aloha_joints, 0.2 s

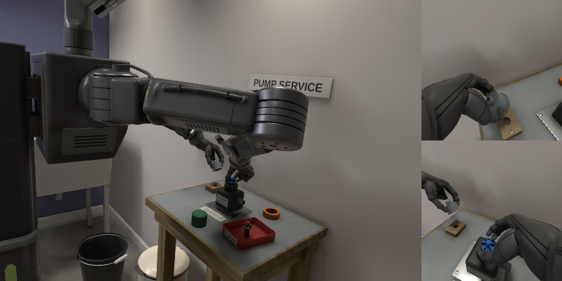R joints 91 57 -115 119 40 -32 98, 497 -118 109, -3 50 -86, 100 4 -1, 30, tips 12 17 104, 21 60 106, 5 60 106, -8 35 48, -18 34 44. L joints 77 41 -96 104 40 -44 98, 563 50 99, 2 -50 -87, -100 -5 0, 29, tips 13 -17 104, 20 -60 106, 6 -59 105, -9 -36 47, -18 -35 43. Torso joints 735. Camera -112 -748 421, 61 76 -21, 79 -61 9
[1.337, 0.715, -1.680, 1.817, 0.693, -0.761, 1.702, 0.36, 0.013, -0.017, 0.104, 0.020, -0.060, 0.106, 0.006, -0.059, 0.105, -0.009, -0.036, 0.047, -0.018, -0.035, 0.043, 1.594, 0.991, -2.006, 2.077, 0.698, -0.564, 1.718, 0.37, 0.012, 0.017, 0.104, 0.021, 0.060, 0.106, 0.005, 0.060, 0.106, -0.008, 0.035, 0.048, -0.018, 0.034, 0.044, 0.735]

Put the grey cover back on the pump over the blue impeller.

[1.379, 0.680, -1.655, 1.867, 0.720, -0.855, 1.727, 0.18, 0.015, -0.039, 0.098, 0.019, -0.050, 0.103, 0.005, -0.049, 0.102, -0.009, -0.035, 0.047, -0.018, -0.034, 0.044, 1.619, 0.997, -2.009, 2.088, 0.729, -0.571, 1.703, 0.73, 0.012, 0.001, 0.105, 0.020, 0.077, 0.106, 0.005, 0.076, 0.106, -0.008, 0.034, 0.053, -0.018, 0.033, 0.048, 0.735]
